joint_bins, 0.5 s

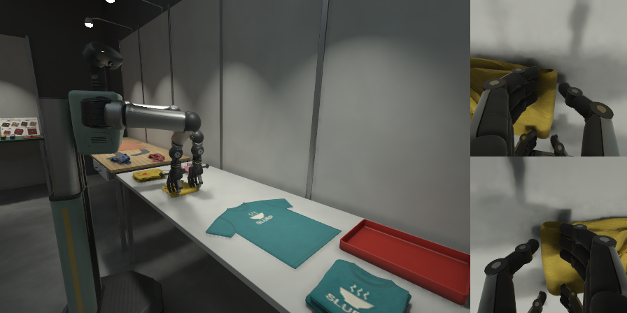R joints 86 7 -113 104 -62 -9 76, 383 40 41, -3 9 -99, -34 94 10, 29, tips 0 -24 145, 23 24 147, 0 23 147, -23 24 147. L joints 90 12 -119 86 -67 3 -87, 514 87 41, -4 9 -99, 33 -94 -10, 30, tips 0 24 144, 23 -22 147, 0 -24 146, -23 -24 147. Torso joints 784. Base. Camera 226 -1251 533, 37 90 -22, 93 -38 1

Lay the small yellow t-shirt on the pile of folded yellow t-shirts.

124 128 125 124 131 126 124 62 128 128 128 128 128 128 128 128 128 128 128 128 124 126 126 123 131 127 126 63 128 128 128 128 128 128 128 128 128 128 128 127 128 128 128 128
